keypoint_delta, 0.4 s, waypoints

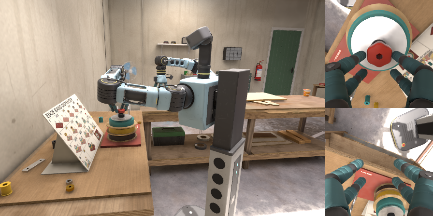R -6 251 1284, 0 100 0, 51 0 -86, 50, tips 19 -33 131, 19 33 131, -19 32 131, -19 -33 131. L -248 305 1099, 0 100 0, -70 0 -72, 42, tips 19 29 131, 19 -29 131, -19 -29 131, -19 29 131. Base. Camera 1322, 0 26 97, 100 -2 0

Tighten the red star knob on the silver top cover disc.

R500500500502500496498500504t500500500i500500500m500500500r500500500 L503500503513501524487501474t500479493i500530490m500530489r500470489
